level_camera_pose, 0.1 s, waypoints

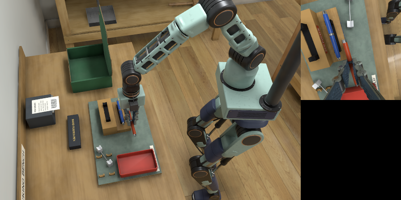R -45 1027 742, -1 100 0, 97 1 25, 12. Base. Camera 1118, 3 77 64, 100 -3 0
R489757436499600500597501525012 B500500500

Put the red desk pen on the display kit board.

R494764433499600500597501525009
